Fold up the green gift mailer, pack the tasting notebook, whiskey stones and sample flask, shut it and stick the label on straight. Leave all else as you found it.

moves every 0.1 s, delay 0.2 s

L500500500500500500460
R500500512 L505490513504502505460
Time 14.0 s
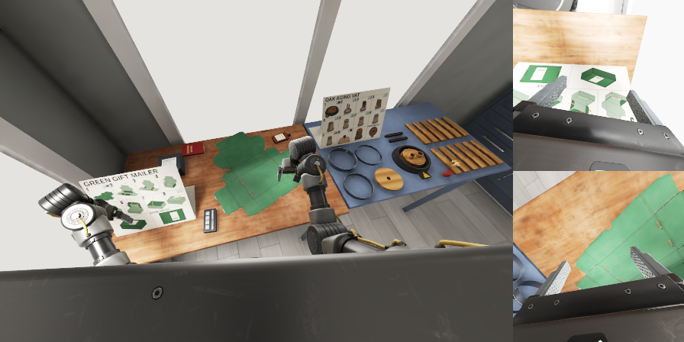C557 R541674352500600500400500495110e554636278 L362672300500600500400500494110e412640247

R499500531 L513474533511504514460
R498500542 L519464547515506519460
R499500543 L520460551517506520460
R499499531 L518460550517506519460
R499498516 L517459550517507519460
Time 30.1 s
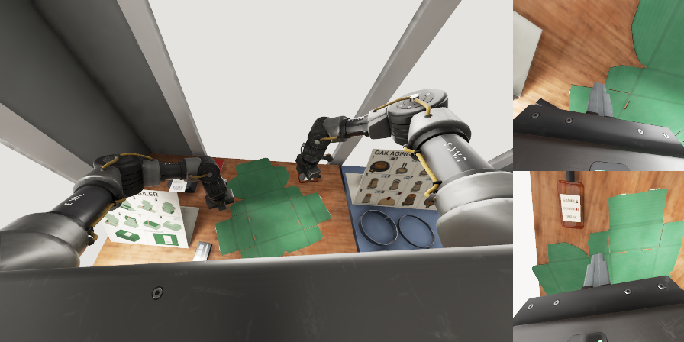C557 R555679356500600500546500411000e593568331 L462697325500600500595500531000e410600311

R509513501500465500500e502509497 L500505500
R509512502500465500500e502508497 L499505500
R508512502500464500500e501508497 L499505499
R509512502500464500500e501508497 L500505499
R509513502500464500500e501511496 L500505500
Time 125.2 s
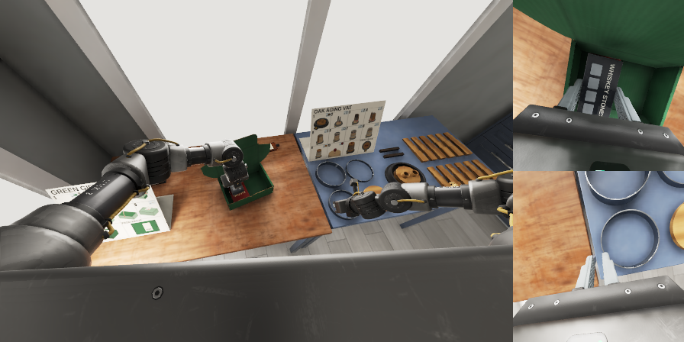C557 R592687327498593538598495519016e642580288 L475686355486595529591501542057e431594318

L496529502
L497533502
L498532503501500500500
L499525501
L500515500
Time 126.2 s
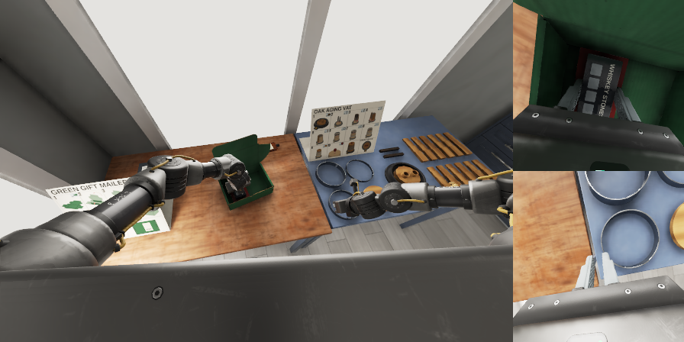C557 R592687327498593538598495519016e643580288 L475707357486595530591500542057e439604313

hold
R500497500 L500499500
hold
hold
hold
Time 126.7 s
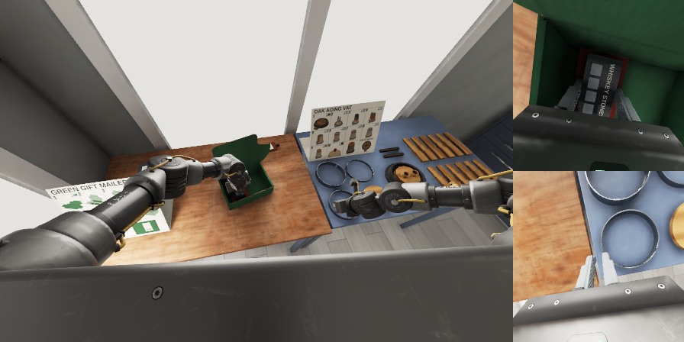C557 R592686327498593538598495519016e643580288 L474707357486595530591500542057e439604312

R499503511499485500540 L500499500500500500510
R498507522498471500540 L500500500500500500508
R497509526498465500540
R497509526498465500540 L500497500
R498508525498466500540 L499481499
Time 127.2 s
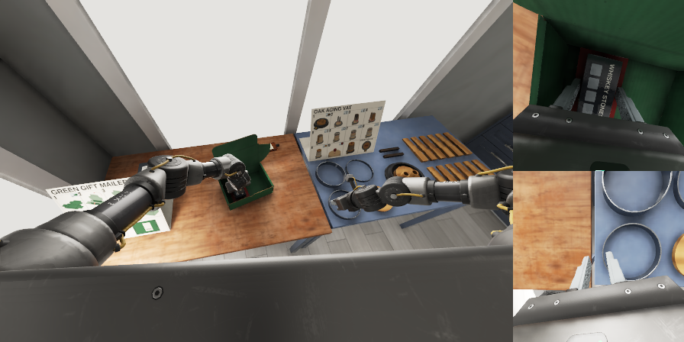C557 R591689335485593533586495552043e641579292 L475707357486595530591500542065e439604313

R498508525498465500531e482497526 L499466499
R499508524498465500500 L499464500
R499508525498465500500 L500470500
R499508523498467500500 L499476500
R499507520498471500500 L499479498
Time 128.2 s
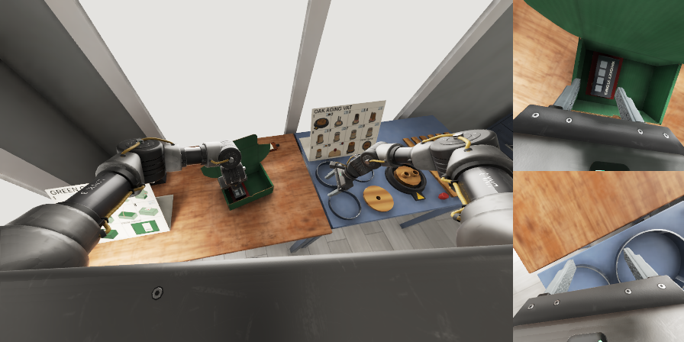C557 R590696354468595502506500600088e621580313 L471681347487594530591500542065e426593318

R500501500 L482499455e500479508
L482510455e506487506
L482519456e507500501
L484522460e502514495
L486522464e498521491
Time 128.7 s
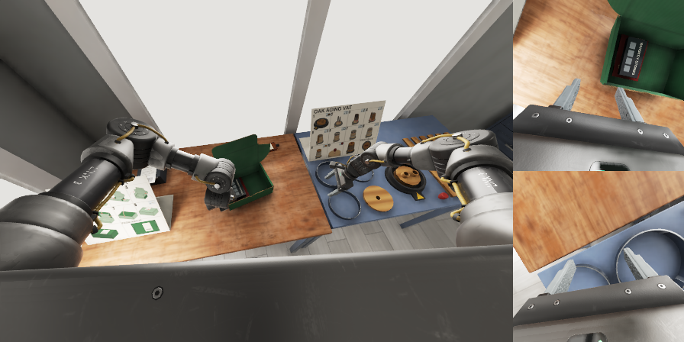C557 R590696355467595502506500600088e620580313 L461680321486594530591500542065e423583323

L490514477e498515493
L495507489
L499502497
hold
hold
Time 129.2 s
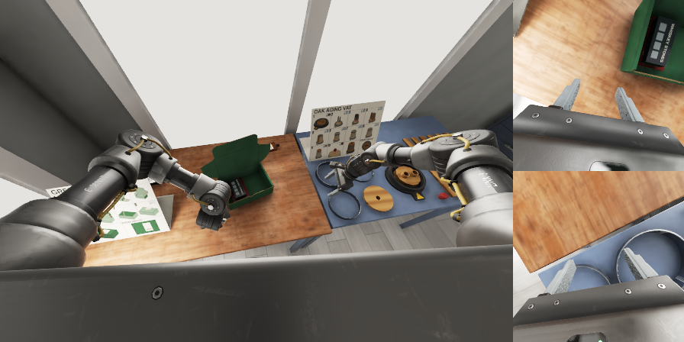C557 R590696355467595502506500600088e620580314 L457687311486595530591500542065e423589320

hold
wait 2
R500501500
R500502500
hold
hold
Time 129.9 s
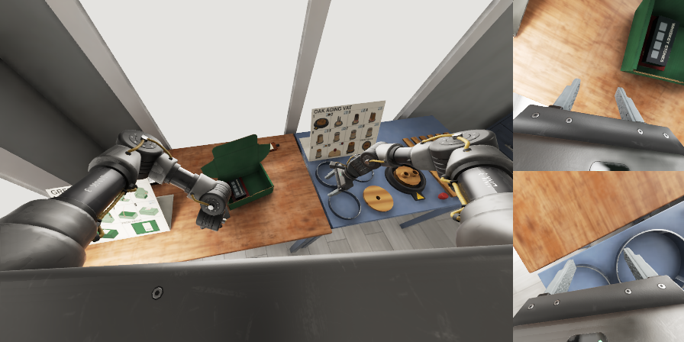C557 R590696355467595502506500600088e620581314 L457687311486595529591500542065e423589320

R499500500
B505500505
B517500516
B530501530
R498500505 L498500504 B542502541
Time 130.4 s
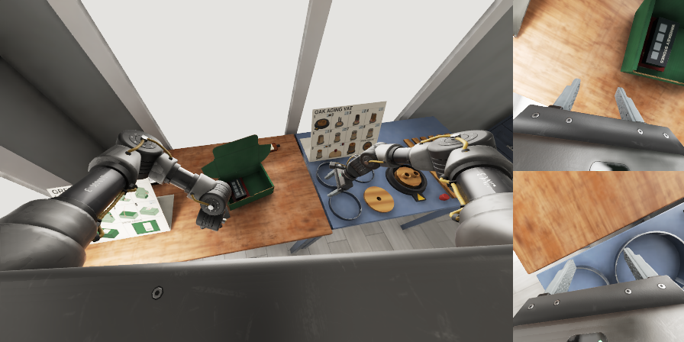C557 R590696356467594502506499600088e619581316 L457686312486594530591500542065e423589322

B551502549
B557503553
R499499500 B560503558
B559503557
R499499499 B554503552
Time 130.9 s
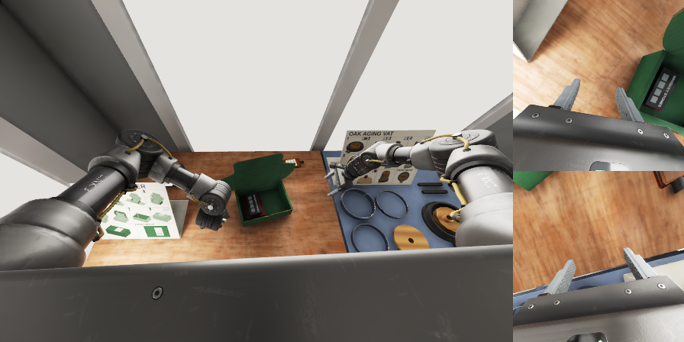C557 R590696355467594502506500600088e622580307 L457686310486595529591501542065e425589318

B547502545
B537501534
B525501524
R502498496 B511501513
R502500495 L501500496
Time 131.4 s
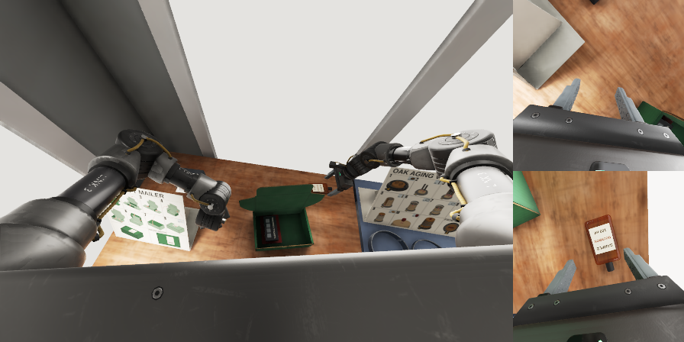C557 R590696354468595501506501600088e620580312 L457687310486595529591500542065e424589318

hold
R501500498 L501500498
hold
hold
hold
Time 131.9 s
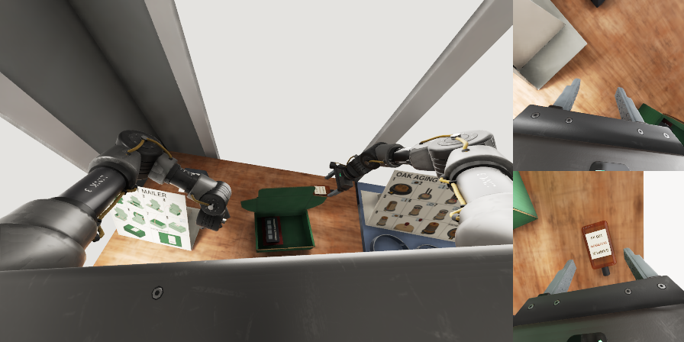C557 R590697355467595502506500600088e620581314 L457687311486594530591500542065e423589321

hold
hold
hold
R497511500500498500500 B500500500
R494523500500496500500
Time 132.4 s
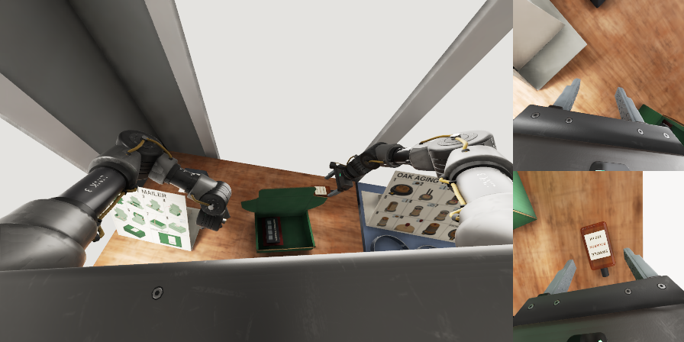C557 R590697355467595502506500600088e620581314 L457687311486594530591500542065e423589320

R492527500500497500500
R493523500500499500486
R494517499
R496510500
R499504500
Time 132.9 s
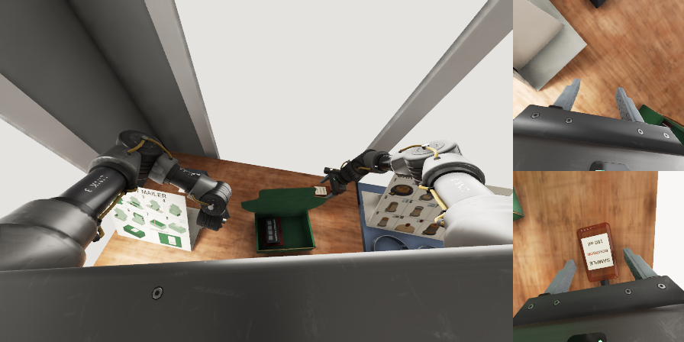C557 R587708354467594500502500600080e612590314 L457687311486595529591500542065e423589320

hold
R500500500500500500483
hold
hold
hold
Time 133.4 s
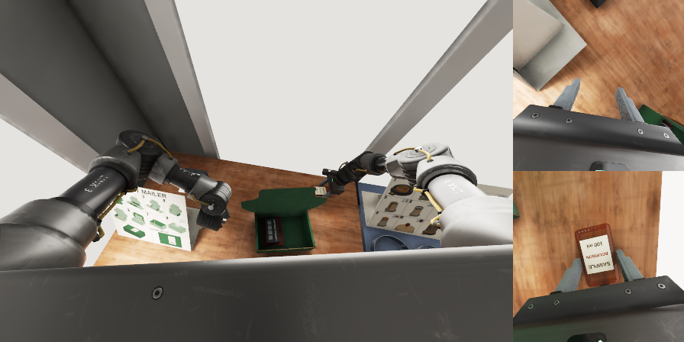C557 R586710355467594500502500600062e610592314 L457687311486595529591500542065e423589320

R500500500500500500494
R500496500
R500489500
R500475500
R500466500
R499475500
hold
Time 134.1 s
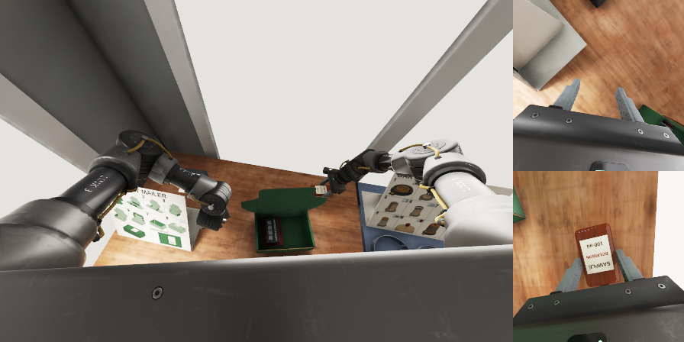C557 R586703354467595501502500600062e616584315 L457687310486595529591500542065e423589320

hold
R500500500
R501497496500501500500
R505485479500508500500
R508471461500516500500
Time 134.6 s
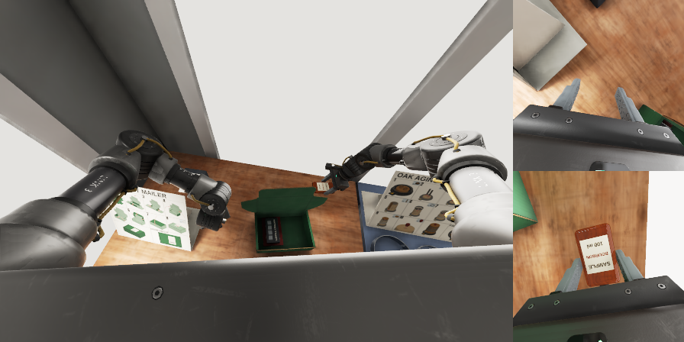C557 R586699354467594500502500600062e618582314 L457687310486595529591500542065e423589320

R510463451500520500500
R510463451500520501500
R509464452500520501500
R508464452500520500500
R507465452499520500500
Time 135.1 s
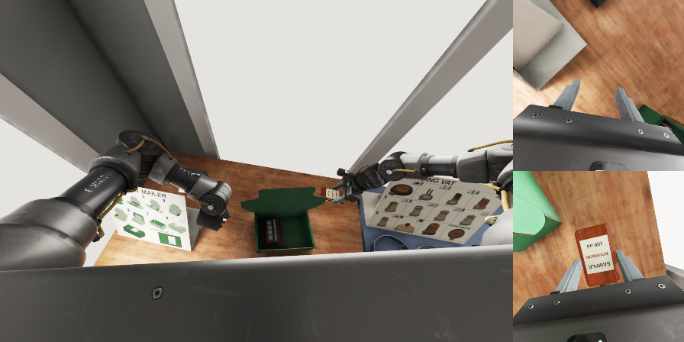C557 R591682333470595511533500594062e644568293 L457687311486595530591500542065e423589320

R506466452499521501500
R496471453500524501500
R482481456500527501500
R464498472500527500500
R450513488499525500500
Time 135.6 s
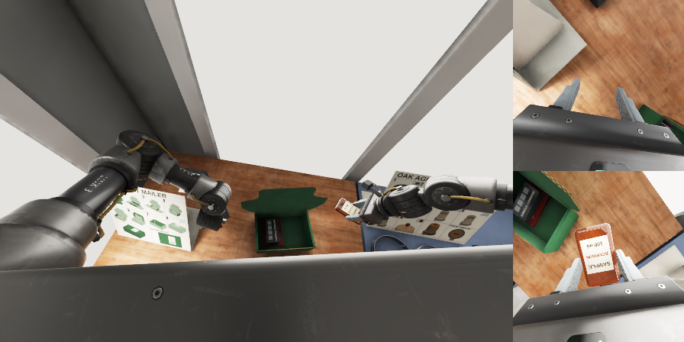C557 R594666309476595522566500575062e655561272 L457687311486595529591500542065e423589320

R444523499499522500500
R446524503500520500500
R454521502500517500500
R462516500500514500500
R466515500500513500500
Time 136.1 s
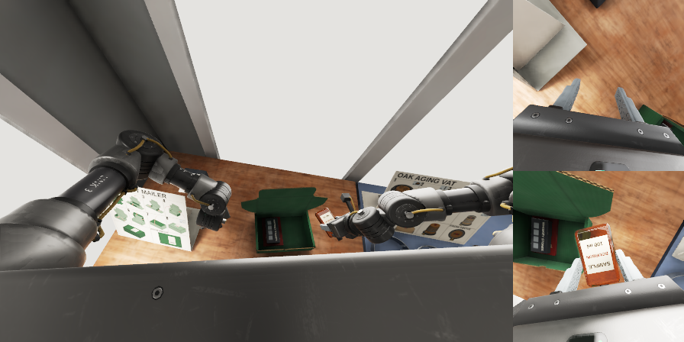C557 R567674301488595530593500536062e633583300 L457687310486595529591500542065e423589319

R467515501500513500500
R467515503500513499500
R469514503500513499500
R478510502500509499500
R490505500500505499500
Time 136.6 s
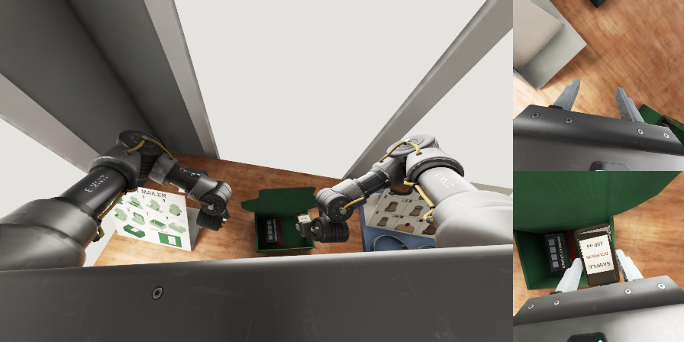C557 R549682302494595532599501515062e598591321 L457687311486595529591500542065e423589320

R499502499
hold
hold
hold
R500506501
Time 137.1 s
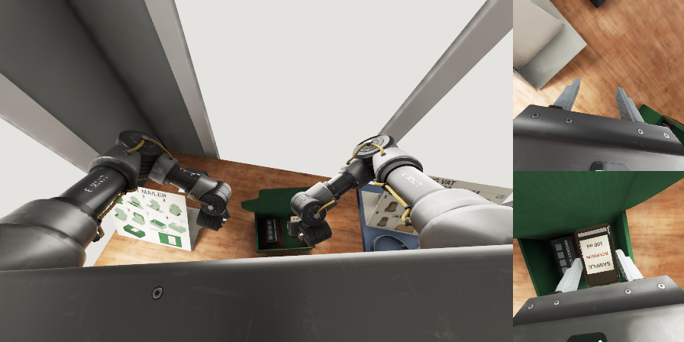C557 R543685302498595532600500506062e583595323 L457687311486595530591500542065e423589320

R501515502
R501527502e526514484
R501537502e528519479
R501538503e522518480
R500534504e515516482
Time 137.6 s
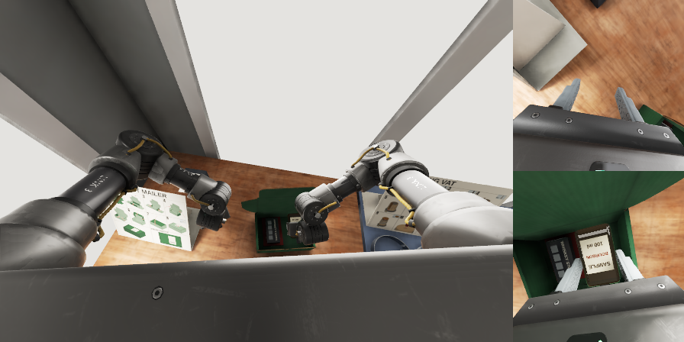C557 R543692303499595532600499506062e590599320 L457687311486595529591500542065e423589320

R499525502e508512487
R499515500e504507492
R500508500e504505494
R500505500e504504494
hold
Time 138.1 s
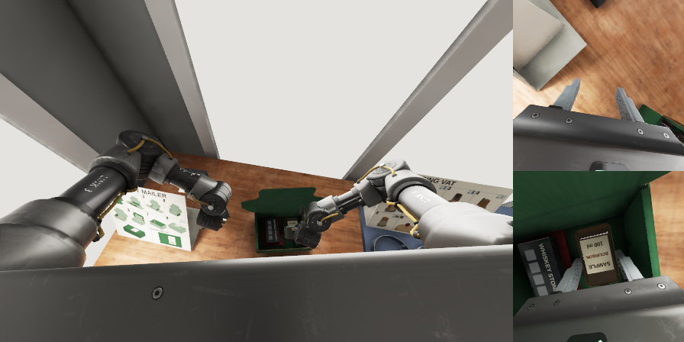C557 R543708304499595532600500506062e597607311 L457687311486595529591500542065e423589320

hold
hold
R500499500500500500500 L500497500
L500497500
hold
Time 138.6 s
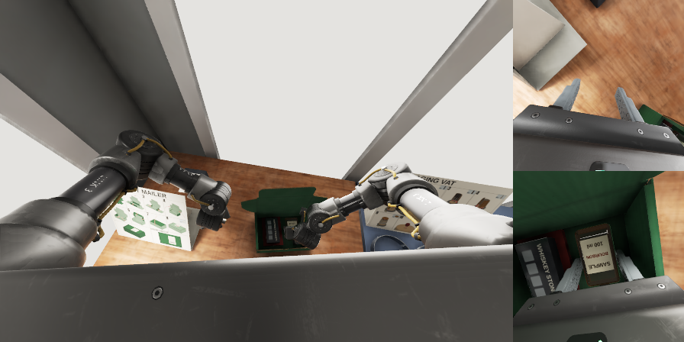C557 R543709304498594533600500506062e597608310 L457687311486595529591500542065e423589320

hold
hold
R499500500500500500510 L510491510500513500461
L520483521501527500500
L523480525501532499500
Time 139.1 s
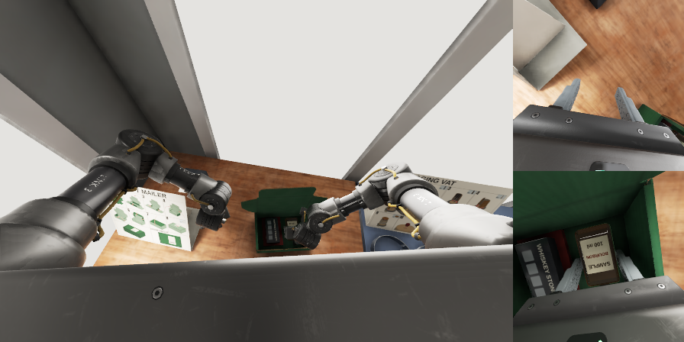C557 R543709304498594533600500506062e597608310 L457686311486595529591500542065e423589320

R501496500 L522481524501532499500
R501480499 L519480524501532499500e482472506
R500465499 L515480522501532499500
R500461499 L509480521501532499500e467479497
R500462499 L503480521500532499500e459485492
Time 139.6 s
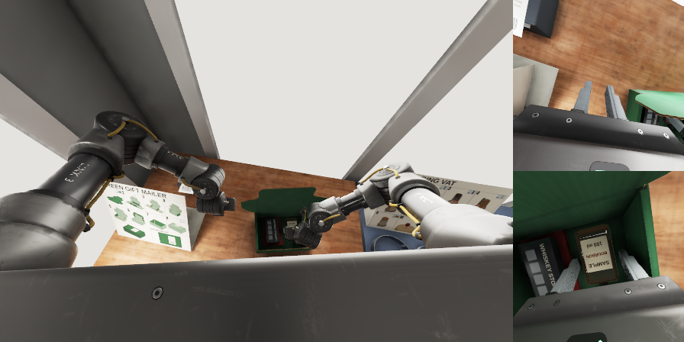C557 R543703304498595533600500506072e600606310 L469675324507594534598500481026e415573324

R500469501 L495480521500532499500
R503478502e488493511 L488480521501532498500
R519490502 L484480519501532498500
R537498501 L481480519500532499500
R544501501 L482481517500530499500
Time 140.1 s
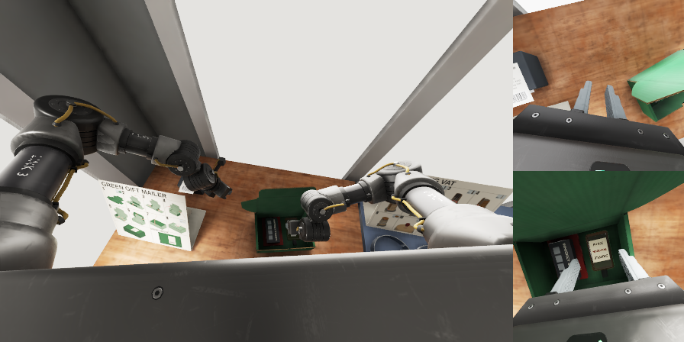C557 R545686304497594533600501506072e603603311 L468664336527593524570499429026e395562319

R542500501 L484482515500528499500
R526499501500500500500 L489488508500518500500e490491495
R511499501 L493495504500509500500e493500496
L495500502e497504497
Le499502499
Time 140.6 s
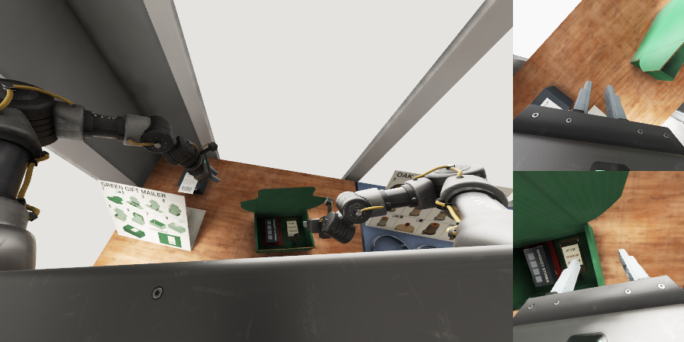C557 R562687306498595533600500506072e623595302 L459656343536593511533498405026e386555317

R501500500
hold
hold
hold
B500500495
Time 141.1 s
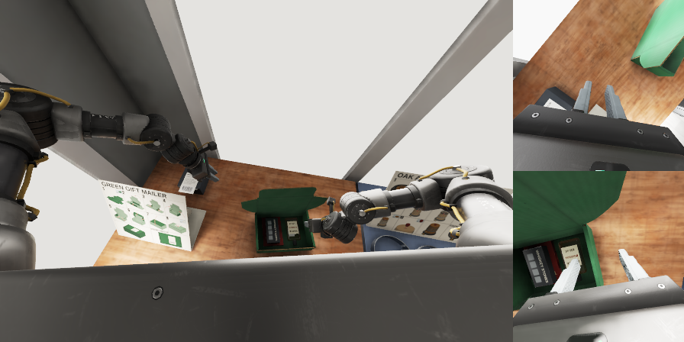C557 R563687305498595532600500506072e625595301 L458655344536593509530498405026e386556316

B500500483
B500500470
R502498499 L503497500 B500500467
B500500478
B495500490
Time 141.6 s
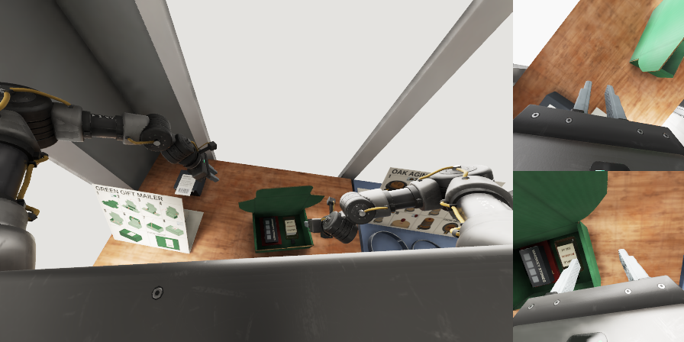C557 R564687305499595532600500506072e626595301 L459656343536593509530498405026e388556316

R498502500 L497503499 B482500488
R497501499 B467501476
R500496495 L500496494 B455501465
B450502463
B450502463
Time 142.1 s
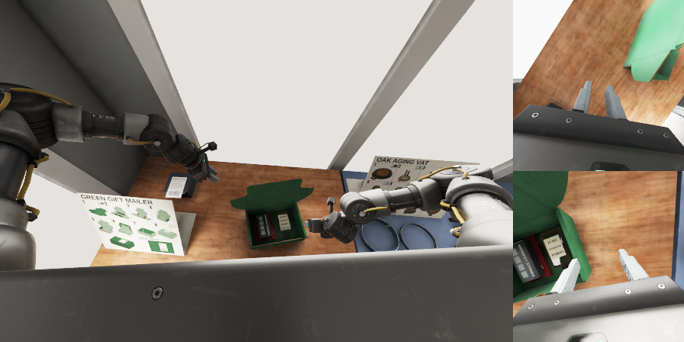C557 R564687304499595532600499506072e627594297 L459657342536593508530497405026e388556312

R501500499 B459501470
L496503505 B473500481
R495503506 L494507506
L496506506
hold
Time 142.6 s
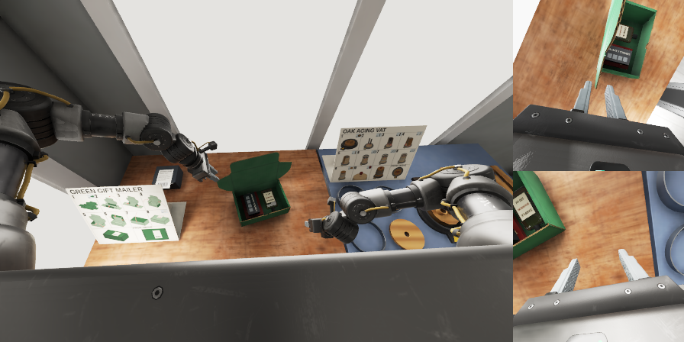C557 R563686306498594533600500506072e625595303 L458654344536593510530499405026e386556318

hold
hold
hold
hold
hold
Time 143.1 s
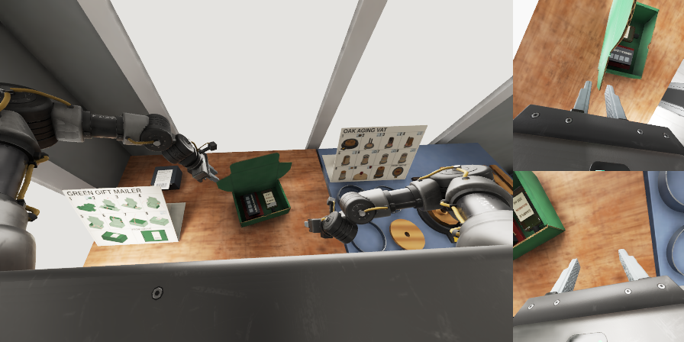C557 R563687305498595532600500506072e625595300 L458656343536593509530498405026e386556315

R500501502
hold
R499495502500497500460
R493481516501484500460
R487469531501472501460
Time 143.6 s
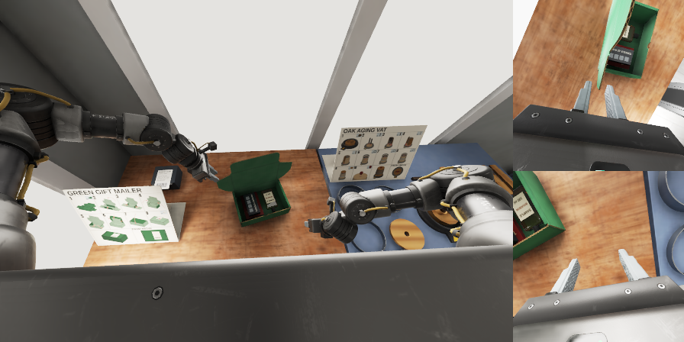C557 R563687305498595532600500506072e626595300 L459656343536593509530498405026e387556315

R485466538500467501471
R485466538500466501500
R486467537500466501500
R486467537501466501500e500467514
R486471538501466501500e495470515
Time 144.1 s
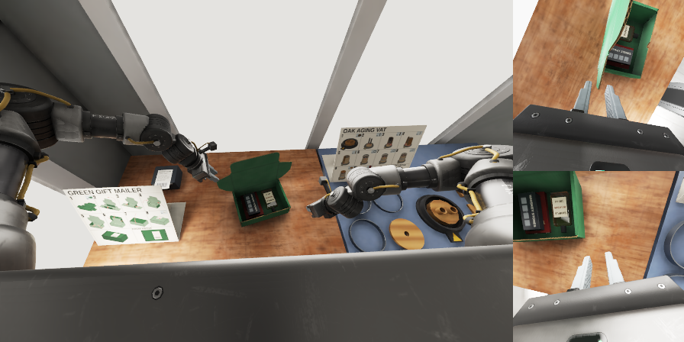C557 R556670322480594527582501557026e629577307 L459656343536593509530498405026e387556315

R485476539500465501500e489475517
R484483541499466501500e482481520
R484488543499466501500e474485524
R484493545500466501500e466488527
R485497544500466501500e457490529
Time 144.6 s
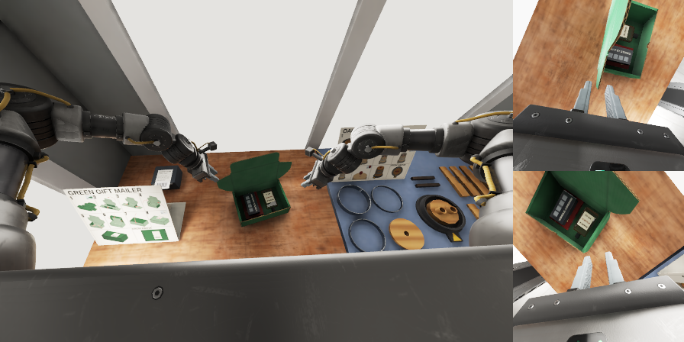C557 R548657344466594509531502595026e621564318 L458656343536593510530498405026e387556316

R485499543500467501500e448491530
R486499539500472501500
R492500525500482501500
R497499511500492501500
R500499503
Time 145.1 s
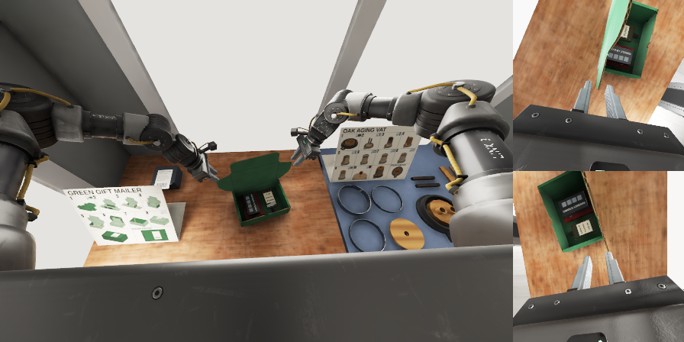C557 R540656365464593489477502597026e600560330 L459656343536593509530498405026e387556316

hold
hold
hold
hold
R498504499500500499490 L500503500500500500490
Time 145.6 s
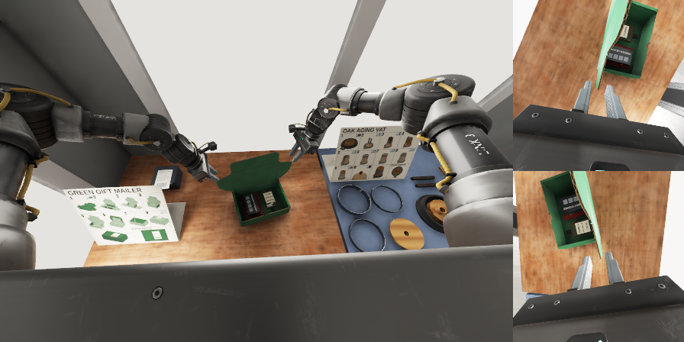C557 R539656368464592487470502595026e595560332 L458656343536593510530498405026e386556316

R493520497 L507517501
R487534496501499500474 L513532501500500500474
R488530497 L512529501
R493517498500500500500 L506516502
R494516496499503500500 L506514501500497499500
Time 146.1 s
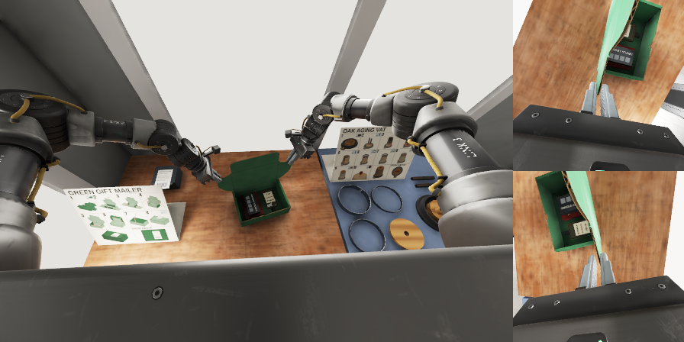C557 R536663368465593487470502595003e591565333 L461663344536593509530498405004e390562318

R494516496499507499500 L506514501499493499500
R494516494499514499500 L507514499499486499500
R494516491499521500500 L509514497499478500500
R494516488499528500500 L511514495499471500500
R493516486498533500500 L513514494498467500500e516517505
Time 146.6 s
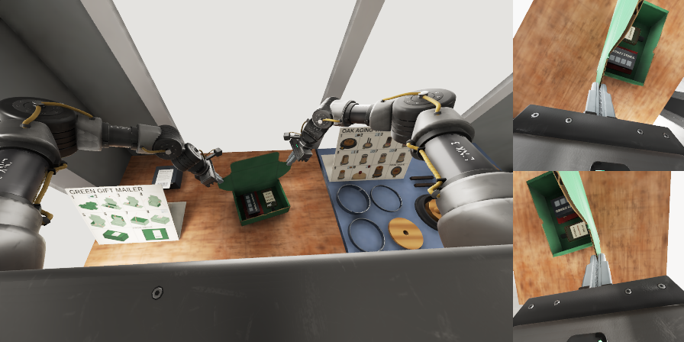C557 R537664368464593495486500599002e598568332 L462664344534593516545499411002e390565318

R492515485497535500500 L514513493497465500500e525515509
R491514485496535500500 L515511494497464500500e533514512
R490512486496535500500 L515510495497465499500e540513513
R489511487496536499500 L515508496497465499500
R488509488496535499500 L515507497496465499500
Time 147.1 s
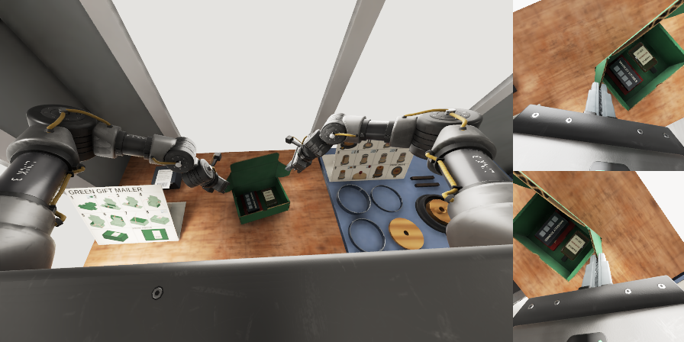C557 R534665361468593519548499588002e608576324 L467665339516592535590501457002e403571323

R488509490497535499500 L515507499496464499500e551509509
R488509493497533499500 L514507501497466499500e553497509
R488509496497531500500 L512507503498468499500e551486508
R490508498497526500500 L509506504497474499500e541485504
R493507499497519499524 L506504503497481499524e526488502
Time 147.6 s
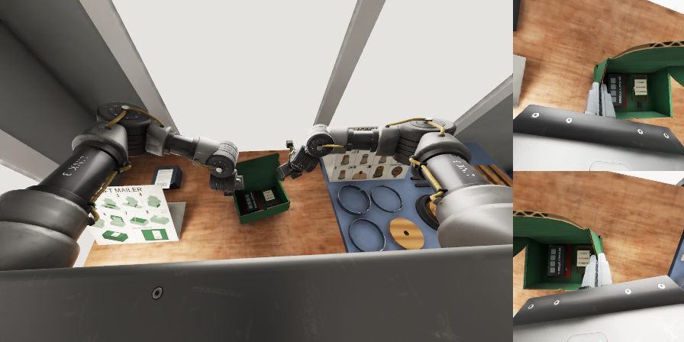C557 R530666356484593534590499544002e599581327 L474666338494593537599500516002e427572328

R496506499498512499500 L503504502498488499500
R499503499498504499500 L501500500
R504485494498494499500 L501480493498506500500e503473504
R509464490499484500528e522469504 L499464486499516500521e497457506
R516471496500475501500e539472495 L489472488501525499500e474469504
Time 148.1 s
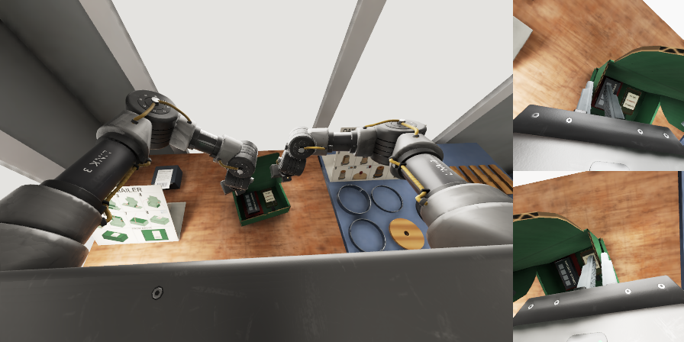C557 R527667353495593536599500514019e589584328 L477666338483593532589500546026e441567328

R520490506500468502500e548487484 L479490495502531498500
R520500514500465503500 L474500501502534498500
R520502518500464503500 L472502504502536499500
R519502518501465503500 L473503503502535498500
R519502516501466503500 L475503501502534498500
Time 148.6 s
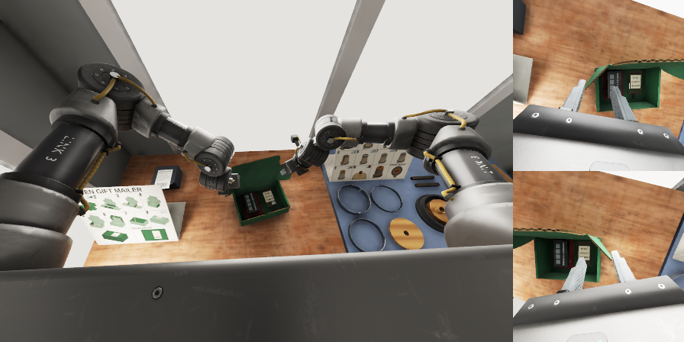C557 R534657355478593529581502558047e607574325 L470656335502593538600498500047e423555330

R516504513501466503500 L478505501502534498500
R512508513501465503500 L482509504502535498500e442516467
R506514514501465503500 L486514509502536498500
R501519516501465503500 L489518513502536498500e476514482
R499522516501465502500 L492521515502535498500e488515489
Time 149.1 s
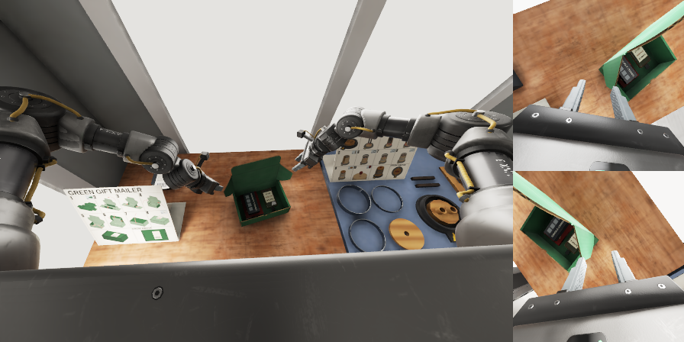C557 R544660363460591508528504596047e615571321 L458659336527591531579497439047e386560315

R499521514501466502500 L493521514502534498500e498513496
R499512509501478502500 L496513508502522498500e504506501
L499505501501508499500e502502501
hold
L501499498
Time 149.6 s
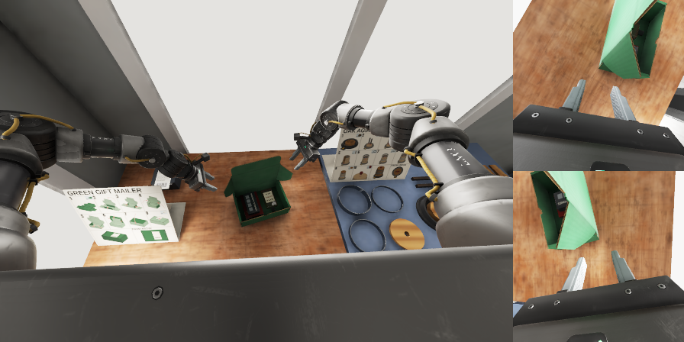C557 R544669369457589485470502595047e594572329 L454668341544589512532498405047e381566309

hold
hold
R499501502 L499501501
R499501501 L499501501
L500501500
